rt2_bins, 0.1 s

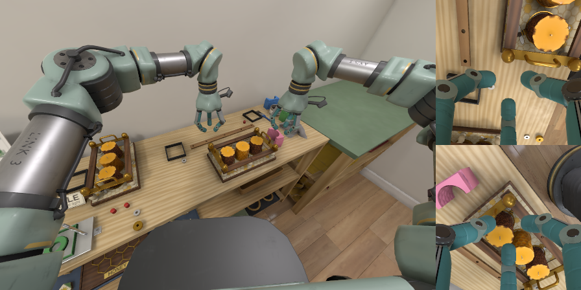R 544 -293 192, 0 0 -100, -68 73 0, 33, tips 0 -24 147, 21 12 146, -21 12 146. L 568 -5 192, 0 0 -100, -50 -87 0, 32, tips 0 24 146, 21 -13 146, -21 -12 146. Base. Head -4 45. Camera 108 -7 552, 70 -4 -71, -6 -100 0

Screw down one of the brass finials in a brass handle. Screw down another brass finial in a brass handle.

1 128 128 128 128 128 128 196 128 128 128 128 128 128 128 128 128 128 128 128 128 128 128 198 128 128 128 128 128 128 128 128 128 128 128 128 128 128
